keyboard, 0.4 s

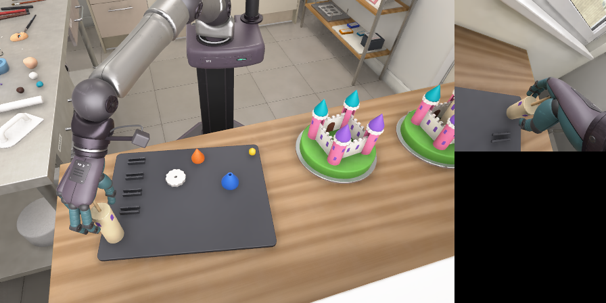R -265 568 324, 0 100 0, -34 0 -94, 53, tips 15 13 125, 24 81 126, 7 81 126, -10 40 66, -21 39 60. Camera 678, -1 76 65, 100 1 0

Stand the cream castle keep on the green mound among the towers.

> x10 thumb 0 5 0 index 0 -5 0 middle 0 -6 0
